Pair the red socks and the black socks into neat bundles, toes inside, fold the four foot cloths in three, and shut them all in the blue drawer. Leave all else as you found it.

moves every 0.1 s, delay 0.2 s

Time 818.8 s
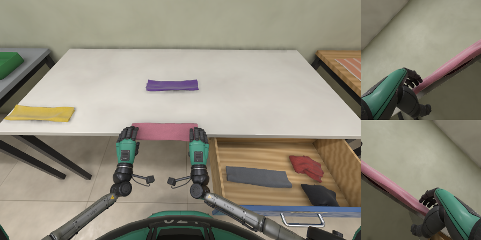C552 R514642337499550587500413550056t515511624i521582625m504582625r488583622l472585610e578602240 L451643337500550586500586450057t515490625i521418625m504418625r487418622l473415610e410596225 E500549

R500495504t500504500i500495500m500495500r500495500l500496500 L499496504t500496500i500505500m500505500r500505500l500503500
R500496503t500504500i500495500m500495500r500495500l500496500 L500497503t500496500i500505500m500505500r500505500l500503500
R501497501t500504500i500495500m500495500r500495500l500496500 L500497501t500496500i500505500m500505500r500505500l500503500
R501497499t500504500i500496500m500495500r500495500l500496500 L500496499t500496500i500505500m500505500r500505500l500503500
R500497498t500504500i500496500m500495500r500494500l500496500 L500496498t500495500i500505500m500505500r500505500l500503500
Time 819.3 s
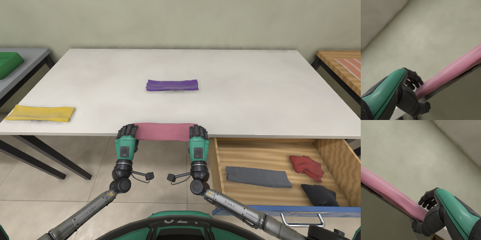C552 R514640339500550587500413550043t515517624i521574625m504575625r488576622l472579610e578602240 L451641339500550586500586450044t515484625i521425625m504425625r487425622l473420610e410596225 E500549

R500497498t500504500i500496500m500495500r500494500l500496500 L500497498t500495500i500505500m500505500r500505500l500503500
R500497499t500504500i500496500m500495500r500494500l500496500 L500498498t500495500i500505500m500505500r500505500l500503500
R500497499t500504500i500496500m500495500r500494500l500496500 L500497499t500495500i500505500m500505500r500505500l500503500
R500497498t500505500i500496500m500495500r500494500l500496500 L500496499t499494500i501505500m500505500r500505500l500503500
R500497498t500505500i500496500m500495500r500494500l500495500 L500497498t499494500i501505500m500505500r500505500l500504500
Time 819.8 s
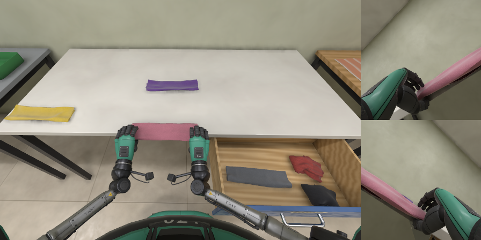C552 R514639338500550587500413550029t515523624i521568625m504567625r488566622l472572610e579601240 L451640338500550586500586450029t516477625i520433625m504433625r487433622l473425610e409596224 E500549

R500497498t500505500i500496500m500495500r500494500l500495500 L500497498t500494500i500505500m500505500r500505500
R500497498t500505500i500496500m500495500r500494500l500494500 L500497498t500494500i500505500m500505500r500505500l500504500
R500497498t500505500i500496500m500495500r500494500l500494500 L500497498t500494500i500506500m500505500r500505500l500505500
R500497499t500505500i500495500m500495500r500494500l500494500 L500498498t500494500i500506500m500505500r500505500l500505500
R500498498t500505500i500495500m500495500r500494499l500494500 L500498498t500494500i500506500m500505500r500505500l500506500
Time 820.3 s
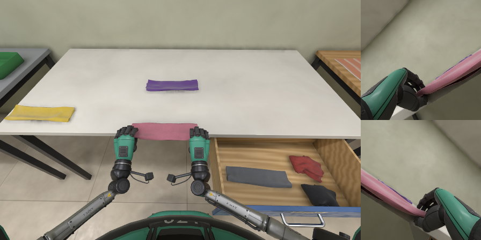C552 R514637337500550587500413550015t515531625i521561625m504559625r488557622l472564610e580601239 L451638337500550586500586450012t515468625i521441626m504441625r487441622l473430610e408595223 E500549

R500499498t499505500i500495500m500494500r500494499l500494500 Lt500494500i500506500m500505500r500505500l500506500
Rt499505500i500495500m500494500r500495500l500494500 L500499499t500493499i500506499m500505500r500506500l500506500
Rt500506500i500495500m500494500l500494500 Lt500491499i500507498m500506499r500506500l500506500
Rt500507500i500494500m500494499l500494500 Lt500495499m500507499r500505500l500506500
Rt500506499i500493499l500495499 Lt501480493i498510496m500506497l500510500
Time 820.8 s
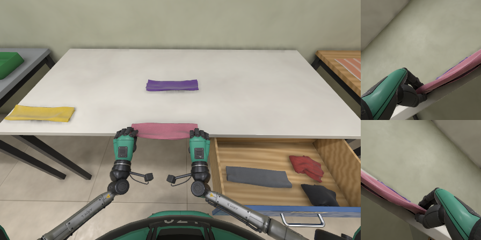C552 R514636337500550587500413550003t515536626i521554626m504552627r488548622l472554610e580601238 L451637336500550586500586450002t515464626i522448626m504447627r487450622l472441610e408595222 E500549

Rt500507498i500495499m501495498 Lt503465484i497518492m501510494
Rt502523492i499489496m501491496 Lt506455475i497524488m501513492
Rt504537484i498483492m502487493 Lt506456476
Rt506546475i498478488m502484491
Ri496479489
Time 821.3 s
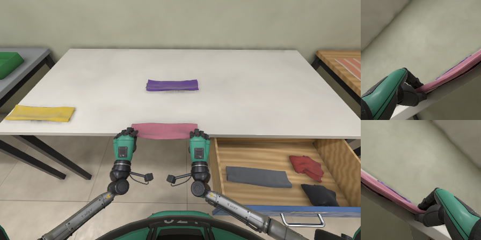C552 R514636337500550587500413550000t515536626i522551626m505552628r488547622l472549609e580601239 L451637336500550586500586450000t515462626i521448626m503448626r487453622l472451610e408595222 E500549

Rt504544476
hold
hold
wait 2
R500497500497500500500 L499497501497500500500
R500494501494500500500 L499493501494500500500
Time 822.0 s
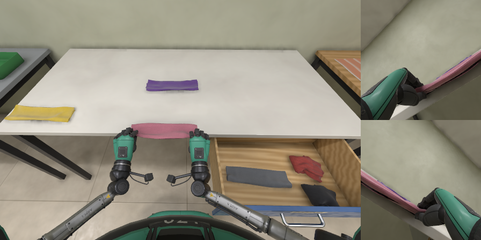C552 R514636337500550587500413550000t515538625i522552626m503552628r488547622l472549609e580601239 L451637336500550586500586450000t515461625i521448626m503449626r487453622l472451610e408595223 E500549

R500491502491500500500 L500490502492500500500
R500489502490500500500 L500489502490500500500
R500487503488500500500 L499488503488499500500e505501486
R501486504487500500500 L499487503487499500500
R501487504486500500500 L500486504486500500500
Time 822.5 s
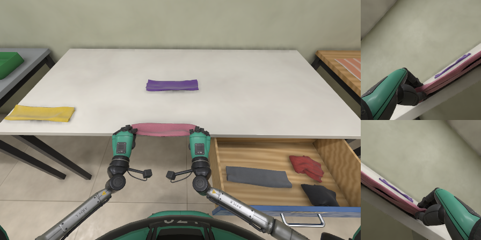C552 R514633337500561579500421561000t516540625i522552626m503550627r488547622l472549609e582601236 L451634337500561579500579439000t515461625i521448626m503450625r487453622l472451610e408594218 E500549

R500487505486500500500e502498505 L500486506486501500500
R500487506485500500500e501498510 L500487506485501500500
R500487506484500500500e500499513 L500488506484500500500
R500488505484500500500 L500489505483500500500
R500488504484500500500 L500488504483500500500
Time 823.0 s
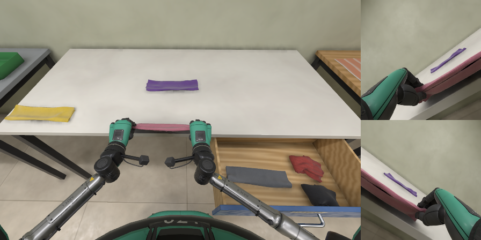C552 R514627339500579561500439579000t516540625i522553626m503549627r488547622l472549609e583600239 L451627339500579561500561421000t515460625i521447626m503450625r487453622l472451610e402591223 E500549

R501487503484500500500 L500487502484500500500
R500488502484500500500 L500488501484500500500
R500489501485500500500 L500489500485501500500
R500490500487500500500 L500490500486501500500
R500491499488500500500 L500491499487500500500
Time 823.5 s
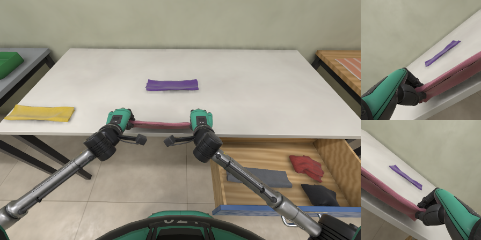C552 R514621340500593536500464593000t516540625i523553626m503549627r488547622l472549609e580600247 L451622339500593536501536407000t515460625i521447626m503450625r487453622l472451610e395585236 E500549

R500491499489500500500 L500491499489500500500
R501493499490500500500 L500492499491500500500
R501494500492500500500 L500494500492500500500
L500497500
hold
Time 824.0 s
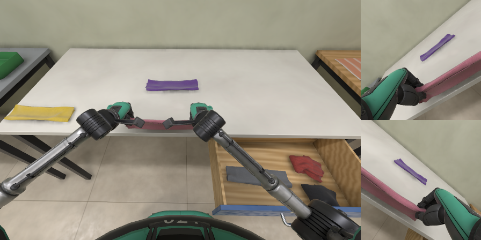C552 R514617339499599516500484599000t516540625i523553626m503549627r488547622l472549609e577599253 L451618338500599517500517401000t515460625i521447626m503450625r487453622l472451610e394583244 E500549

hold
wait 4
B499497500
B498492500
R501499499 B497485500
B496479499
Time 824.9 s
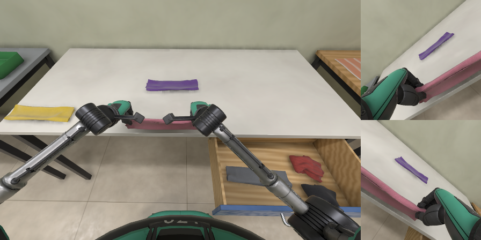C552 R515617339500599514500486599000t516540625i523553626m503549627r488547622l472549609e578599253 L451618338500599514500514401000t515460625i521447626m503450625r487453622l472451610e396583244 E500549

B494473499
B493468499
B492462500
B491458499
B490453499
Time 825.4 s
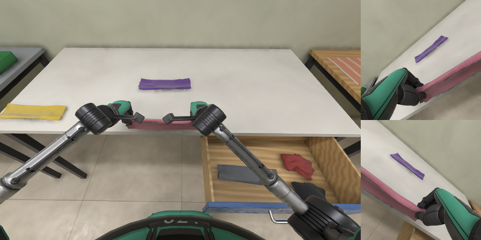C552 R514616339500599514500486599000t516540625i523553626m503549627r488547622l472549609e579599253 L451618338500599514500514401000t515460625i521447626m503450625r487453622l472451610e397583244 E500549

B489450499
B488447499
B488445498
B488443499
B487442499
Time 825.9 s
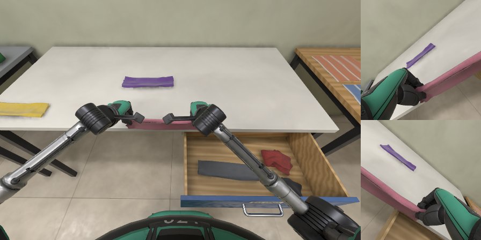C552 R514616339499599514500486599000t516540625i523553626m503549627r488547622l472549609e577599254 L451618338500599514500514401000t515460625i521447626m503450625r487453622l472451610e394583244 E500549

B487442499
B487443498
B488444498
B488446499
B489449499
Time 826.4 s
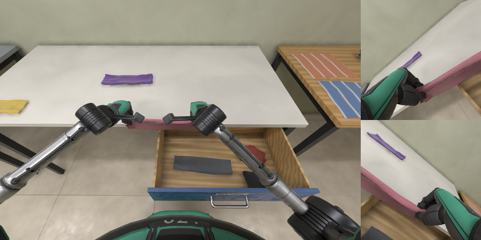C552 R514616339499599514500486599000t516540625i523553626m503549627r488547622l472549609e579599253 L451618338500599514500514401000t515460625i521447626m503450625r487453622l472451610e397583244 E500549

B490452499
B491456499
B491461499
B492466499
B494471499
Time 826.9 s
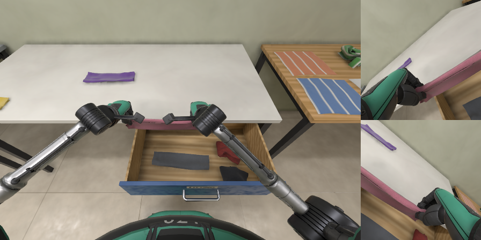C552 R514616339499599514500486599000t516540625i523553626m503549627r488547622l472549609e578599253 L451617338500599514500514401000t515460625i521447626m503450625r487453622l472451610e396583244 E500549

B495477500
B496483500
B498489500
hold
hold
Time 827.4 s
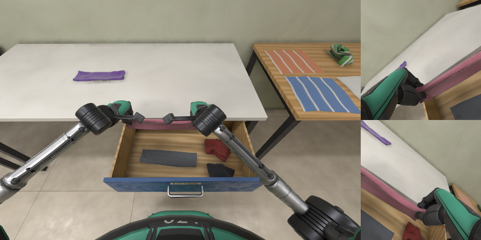C552 R514616339499599514500486599000t516540625i523553626m503549627r488547622l472549609e576599254 L451617338500599514500514401000t515460625i521447626m503450625r487453622l472451610e394583244 E500549

hold
R500502500 L500502501
R501505501 L502504502
R502507501 L502507503
R501507502 L501508504500501500500
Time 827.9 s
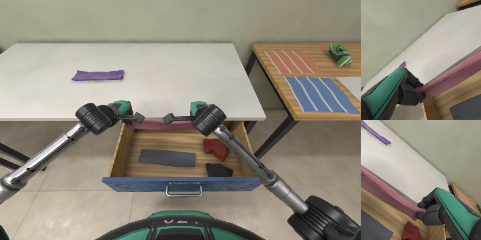C552 R514617339499599514500486599000t516540625i523553626m503549627r488547622l472549609e577599254 L451618339500599514500514401000t515460625i521447626m503450625r487453622l472451610e395583244 E500549

R500508502500501500500 L500509504
R500509502 L500509504500501500500
R501511501 L501510504
R502511501 L501511503500501500500
R502512501500501499500 L501512503
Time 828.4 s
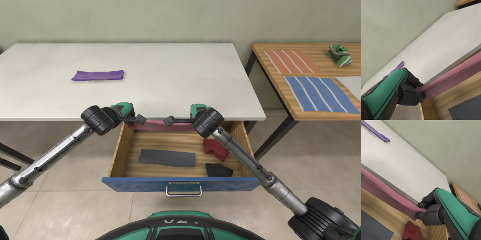C552 R515622340500599514501486599000t516540625i523553626m503549627r488547622l472549609e577599252 L452623341500599514499514401000t515460625i521447626m503450625r487453622l472451610e397585245 E500549

R501513501 L501512503500501500500
R500513501 L500513502
R500514501 L500514501
R500514501 L500515501
R500515501 L500515501
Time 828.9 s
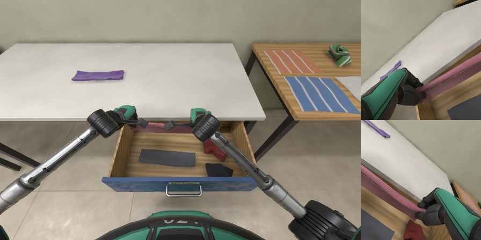C552 R515628340501599514502486599000t516540625i523553626m503549627r488547622l472549609e576600251 L452630342500599514498514401000t515460625i521447626m503450625r487453622l472451610e398587244 E500549

R500516501 L500516501
R500516500 L500517500
R500516500 L500517500
R500517500 L500517500
R500518500 L500517500
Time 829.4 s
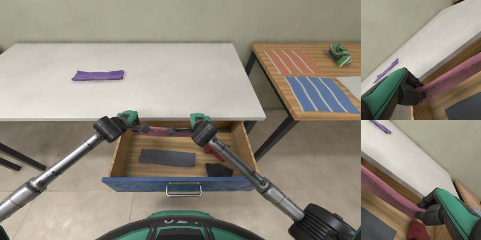C552 R515637341501599514502486599000t516540625i523553626m503549627r488547622l472549609e576601249 L452638342500599514498514401000t515460625i521447626m503450625r487453622l472451610e401589243 E500549

R500518500 L500518500
R500517500e500500500 L500518500
R500517500 L500517500
R501518500 L500517500
R500518499 L500518500
